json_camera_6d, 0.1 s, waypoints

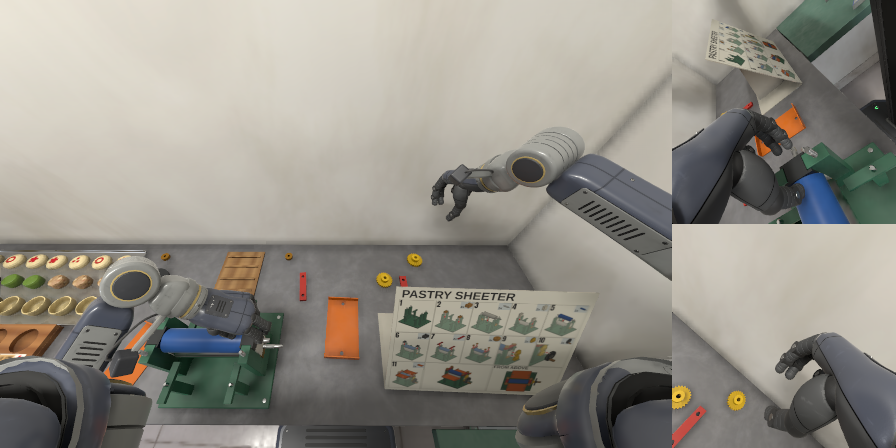R 269 -40 556, 0 67 74, -18 -73 66, 41, tips 15 19 125, 24 74 126, 6 75 126, -10 40 66, -21 39 59. L -193 237 479, 1 67 74, -100 -2 3, 43, tips 16 -17 124, 24 -74 126, 6 -75 125, -10 -40 65, -22 -39 60. Base. Head 0 48. Camera 1529, 0 -67 -75
{"right": {"position": [0.269, -0.040, 0.556], "rotation": [-0.984, 0.129, -0.120, -0.176, -0.731, 0.660], "gripper": 0.041, "thumb": [0.015, 0.019, 0.125], "index": [0.024, 0.074, 0.126], "middle": [0.006, 0.075, 0.126], "ring": [-0.010, 0.040, 0.066], "little": [-0.021, 0.039, 0.059]}, "left": {"position": [-0.193, 0.237, 0.479], "rotation": [-0.038, 0.742, -0.670, -0.999, -0.020, 0.035], "gripper": 0.043, "thumb": [0.016, -0.017, 0.124], "index": [0.024, -0.074, 0.126], "middle": [0.006, -0.075, 0.125], "ring": [-0.010, -0.040, 0.065], "little": [-0.022, -0.039, 0.060]}, "base": [0.000, 0.000, 0.000], "head": [0.002, 0.839]}

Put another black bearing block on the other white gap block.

{"right": {"position": [0.270, -0.040, 0.557], "rotation": [-0.983, 0.137, -0.119, -0.181, -0.730, 0.659], "gripper": 0.041, "thumb": [0.015, 0.019, 0.124], "index": [0.024, 0.074, 0.126], "middle": [0.006, 0.075, 0.126], "ring": [-0.010, 0.040, 0.065], "little": [-0.021, 0.039, 0.059]}, "left": {"position": [-0.189, 0.215, 0.459], "rotation": [-0.038, 0.742, -0.670, -0.999, -0.019, 0.035], "gripper": 0.041, "thumb": [0.015, -0.018, 0.124], "index": [0.024, -0.075, 0.126], "middle": [0.006, -0.075, 0.126], "ring": [-0.010, -0.040, 0.066], "little": [-0.021, -0.040, 0.059]}, "base": [0.000, 0.000, 0.000], "head": [0.007, 0.838]}
